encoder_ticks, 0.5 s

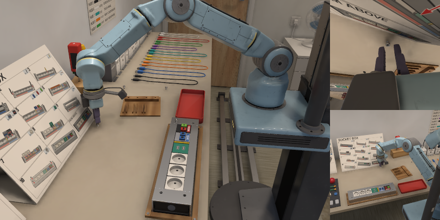R joints -14 57 16 70 -34 64 -15, 657 240 885, 0 0 -100, 50 -86 0, 19. Torso joints 536. Base. Camera 332 1052 1405, 10 -86 -50, -99 -12 1
1889,2702,2227,2845,1662,2777,1873,19,536,0,0,2048

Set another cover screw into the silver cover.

1888,2713,2224,2846,1665,2762,1885,19,536,0,0,2048
